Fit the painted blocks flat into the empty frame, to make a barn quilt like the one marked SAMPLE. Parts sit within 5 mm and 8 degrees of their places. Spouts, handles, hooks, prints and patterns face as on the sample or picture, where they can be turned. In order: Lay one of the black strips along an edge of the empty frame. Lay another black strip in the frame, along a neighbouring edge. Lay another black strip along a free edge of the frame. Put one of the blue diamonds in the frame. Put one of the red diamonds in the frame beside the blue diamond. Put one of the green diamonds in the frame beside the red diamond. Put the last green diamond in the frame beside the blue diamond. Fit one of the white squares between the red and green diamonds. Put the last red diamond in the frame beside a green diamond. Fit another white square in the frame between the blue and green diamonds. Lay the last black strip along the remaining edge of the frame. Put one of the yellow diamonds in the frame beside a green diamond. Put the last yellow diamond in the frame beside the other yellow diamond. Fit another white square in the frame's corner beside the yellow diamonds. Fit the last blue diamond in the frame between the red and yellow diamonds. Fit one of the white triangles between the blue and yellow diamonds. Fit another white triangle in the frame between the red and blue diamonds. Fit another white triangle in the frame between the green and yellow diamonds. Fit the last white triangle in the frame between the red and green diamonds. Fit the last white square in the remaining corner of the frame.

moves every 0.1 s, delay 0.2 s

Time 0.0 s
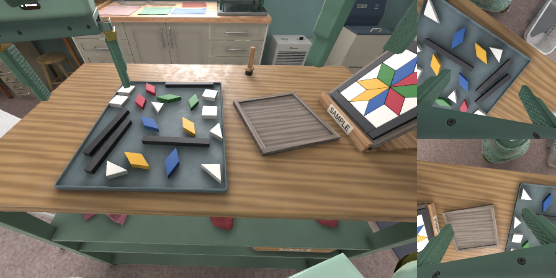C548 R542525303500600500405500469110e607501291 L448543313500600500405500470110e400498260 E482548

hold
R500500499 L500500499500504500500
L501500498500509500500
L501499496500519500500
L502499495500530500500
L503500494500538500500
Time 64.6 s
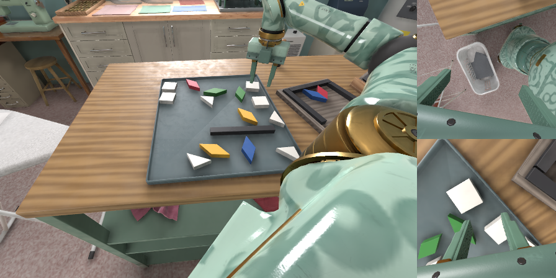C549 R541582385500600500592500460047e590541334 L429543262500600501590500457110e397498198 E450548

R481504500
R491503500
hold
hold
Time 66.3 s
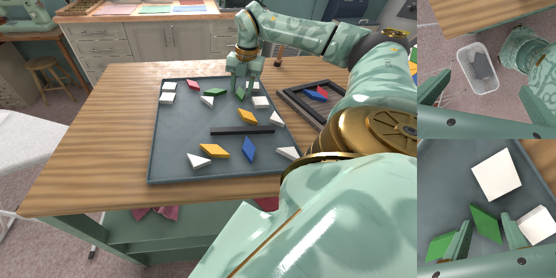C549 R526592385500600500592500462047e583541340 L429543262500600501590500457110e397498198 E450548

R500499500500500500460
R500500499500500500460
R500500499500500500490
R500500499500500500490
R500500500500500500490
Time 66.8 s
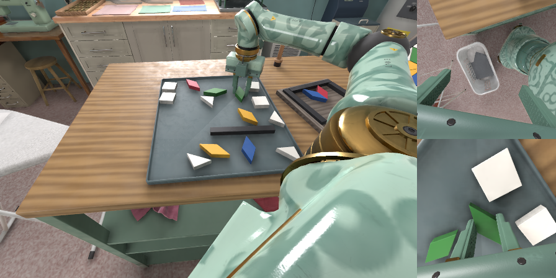C549 R526592385500600500592500462032e582541340 L429543262500600501590500457110e397498198 E450548

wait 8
R501490500
R502479500
R507474499500502500500
R516477498500505500500
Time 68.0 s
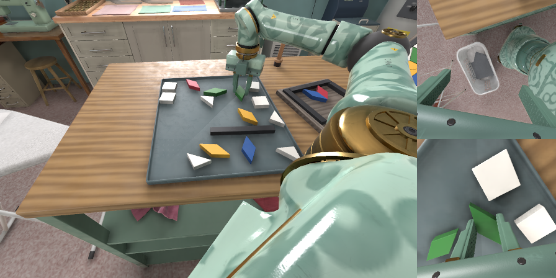C549 R526590385500600500592500462032e582540340 L429543262500600501590500457110e397498198 E450548

R531484498500509500500
R543490497500512500500
R552495496500515500500e528505477
R555498496500516500500e527508476
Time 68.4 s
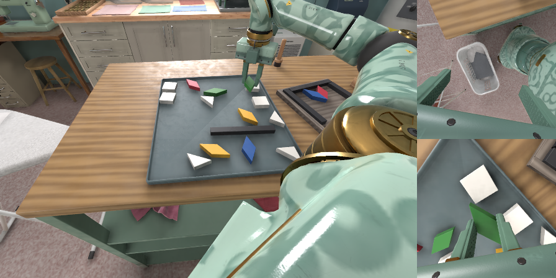C549 R535582385500600500588500453032e586540337 L429543262500600501590500457110e398498198 E450548

R556500497500516499500
R556500497500516499500
R557500496500517499500
R556500496500517500500
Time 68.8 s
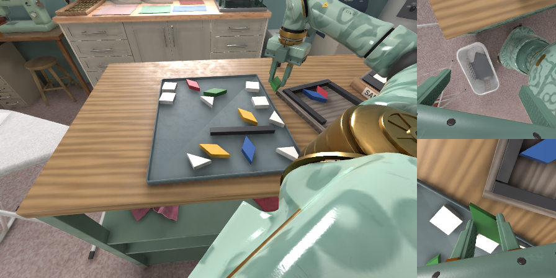C549 R554581384499600501578501437032e597542327 L429543262500600501590500457110e397498198 E450548

R556500496500516500500
R556501496500516499500
R556503496500516499500
R553506497500516499500
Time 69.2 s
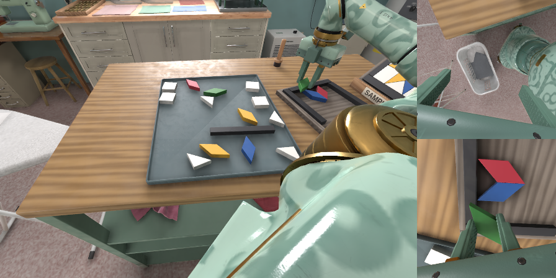C549 R578581383499600501560501420032e605543317 L429543262500600501590500457110e397498198 E450548

R546508497500513500500
R536509498500510499500
R523507498500507499500
R511505499
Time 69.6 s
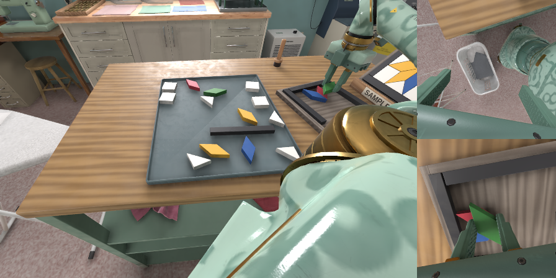C549 R601584381499600500540500408032e608542311 L429543262500600501590500457110e397498198 E450548

R504502500500501500500
hold
hold
hold
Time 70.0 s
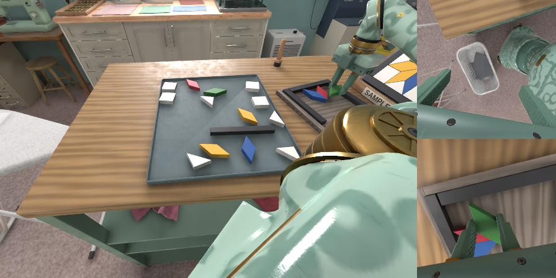C549 R606586381500600500536500407032e609543310 L429543262500600501590500457110e397498198 E450548

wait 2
R500501499
R500503499
R500504499
R500504499
R500504499
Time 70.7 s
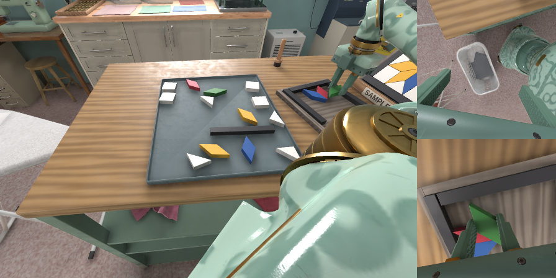C549 R606586381500600500536500407032e609543309 L429543262500600501590500457110e397498198 E450548

R500504499e500506500
R500504500
R500505500
R500505500
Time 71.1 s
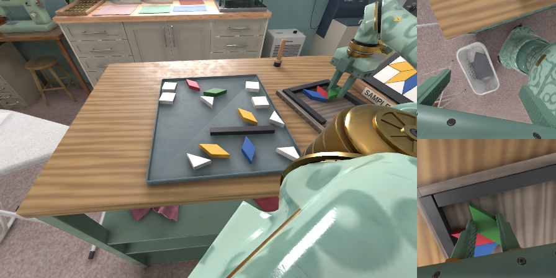C549 R606588381500600500536500407032e609544309 L429543262500600501590500457110e397498198 E450548

R500504500
R500503500
R500502500
R500502500
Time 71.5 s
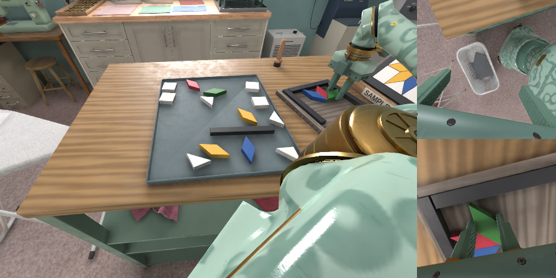C549 R606591381500600500536500407032e609546309 L429543263500600501590500457110e397498198 E450548

R500502500
hold
R500500500
hold
hold
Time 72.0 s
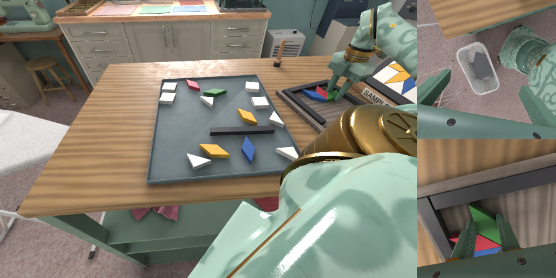C549 R606591382500600500536500407032e609546310 L429543263500600501590500457110e397498198 E450548

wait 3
R500500500500500500510
R500500500500500500505
hold
hold
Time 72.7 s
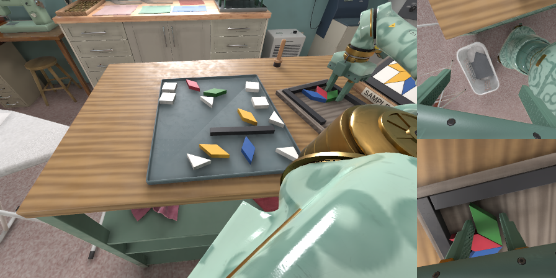C549 R606592382500600500536500407042e609546310 L429543263500600501590500457110e397498198 E450548

hold
R500493500
R500484500
R495479500
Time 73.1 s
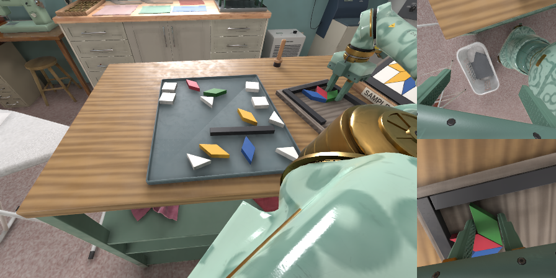C549 R606591382500600500536500407037e609546310 L429543263500600501590500457110e397498198 E450548

R488480500500499500511
R475484501
R461489502500498500500
R451494503500497500500e493502513
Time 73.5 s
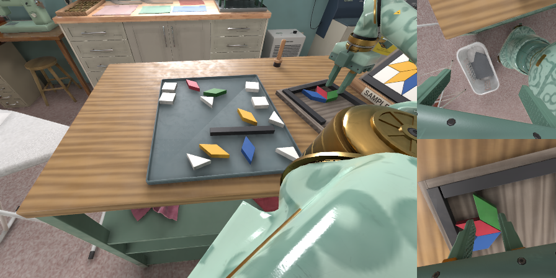C549 R602584382500600500536500407047e608543310 L429543263500600501590500457110e397498198 E450548

R446498503500497500500e491506515
R445499503500497500500
R444499503500497501500
R444499503500497501500
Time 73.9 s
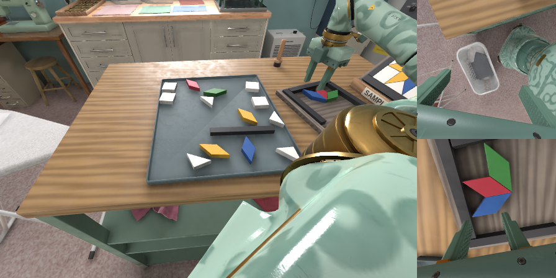C549 R582581383501600500540500408048e606543315 L429543262500600501590500457110e397498198 E450548

R444500503500497501500
R444500503500497500500
R444500503500497500500
R444499503
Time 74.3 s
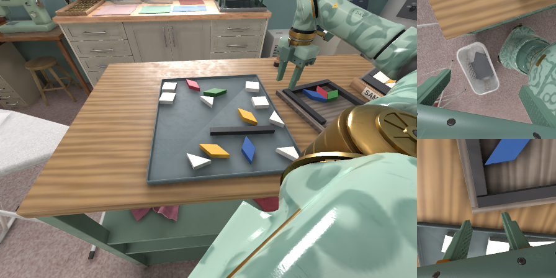C549 R562581384500600500543500410048e600542324 L429543262500600501590500457110e397498198 E450548

R444499503500497501500
R445500503500497501500
R445500503500497501500
R445501503501497500500
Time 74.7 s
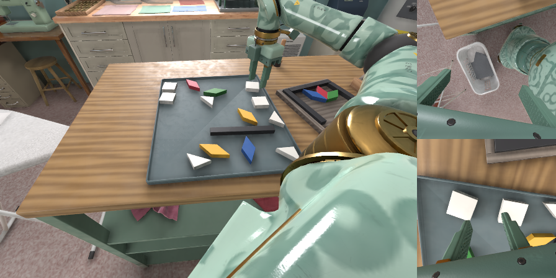C549 R535581385501600500547500412048e589540335 L429543262500600501590500457110e397498198 E450548

R445503503501497500500e464492521
R451505502500497501500
R460505502
R474506501500499501500
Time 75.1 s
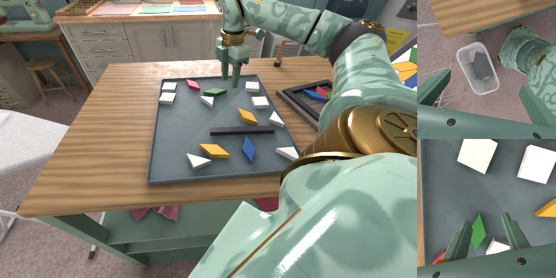C549 R512583386501600500551500414048e574538345 L429543263500600501590500457110e397498198 E450548

R486504501
R494502500
hold
R500499500
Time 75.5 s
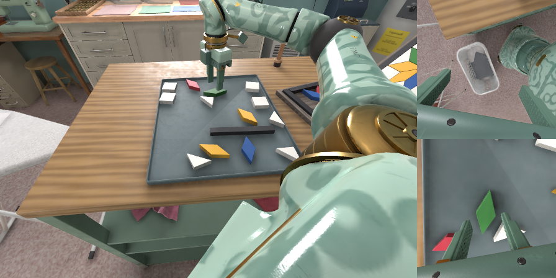C549 R502585387500600500552500414048e564537349 L429543263500600501590500457110e397498198 E450548

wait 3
R501503500
R501506500
R501510499
R501511499
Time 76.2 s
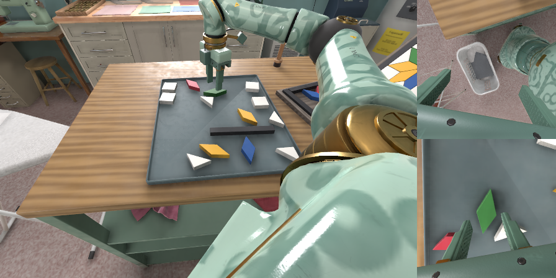C549 R502585387500600500552500415048e564538349 L429543263500600501590500457110e397498198 E450548

R501511500
R500510500
R500508500
R500505499
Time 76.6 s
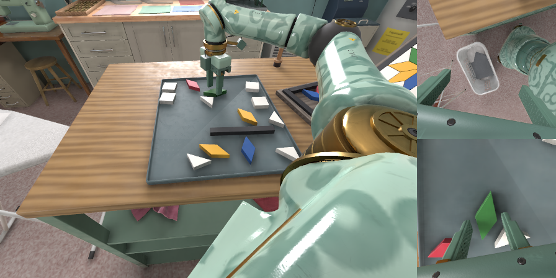C549 R502589387500600500552500414048e564539349 L429543263500600501590500457110e397498198 E450548

hold
hold
hold
R500500500500500499460
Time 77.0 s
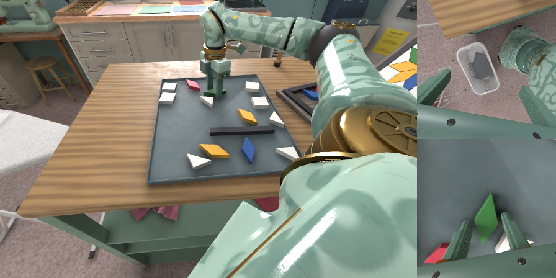C549 R502593387500600500552500414048e564540349 L429543263500600501590500457110e397498198 E450548

R500500500500500499460
R500499500501500500464
hold
R501500499500500500500
hold
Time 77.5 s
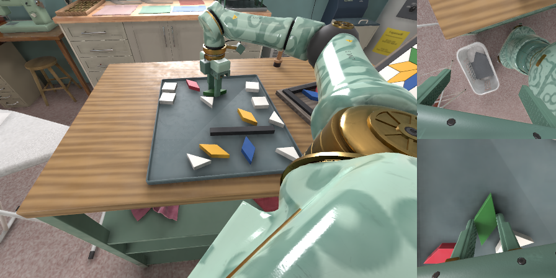C549 R502593387500600500552500414032e564540349 L429543263500600501590500457110e397498198 E450548

hold
hold
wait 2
R500489500
R501479500
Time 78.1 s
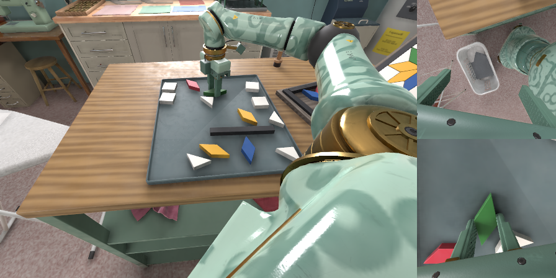C549 R502593387500600500552500414032e564540349 L429543263500600501590500457110e397498198 E450548

R507474498
R517478496500501500500
R532484494500502500500
R545490492500503500500
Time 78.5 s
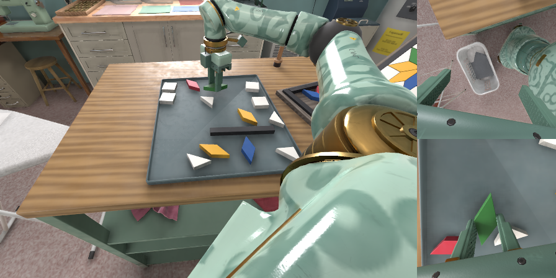C549 R503586387500600500552500415032e565538348 L429543263500600501590500457110e397498198 E450548

R554495491499504500500
R557498490499504500500
R558500489499503500500
R558500489500503499500
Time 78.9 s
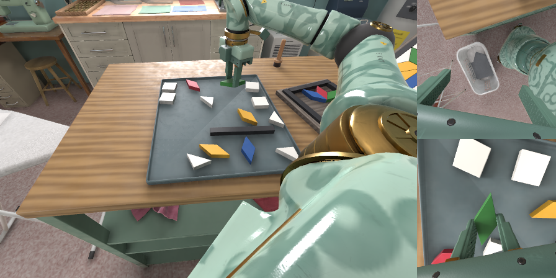C549 R520581384500600501548501413032e578539342 L429543263500600501590500457110e397498198 E450548

R558500490500504499500e534509470
R558500490500504499500e530510469
R558500490499504500500e527508468
R558501490499503500500e525505467
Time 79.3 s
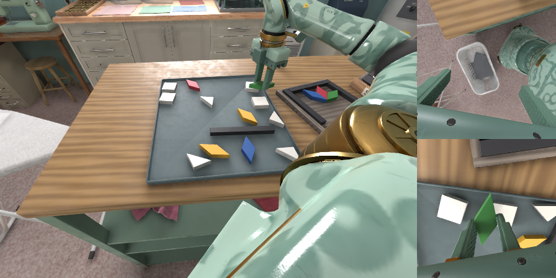C549 R544581380500600501544501410032e594542330 L429543263500600501590500457110e397498198 E450548

R558504490499503499500e522502468
R555506490500504499500e519503469
R547508491
R537509493500502500500
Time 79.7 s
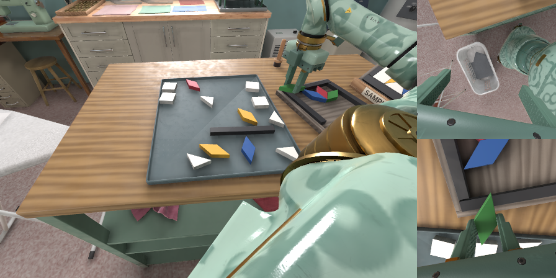C549 R568582376500600500540500408032e605545316 L429543263500600501590500457110e397498198 E450548

R524507496
R512505498500501499500
R504503499
hold
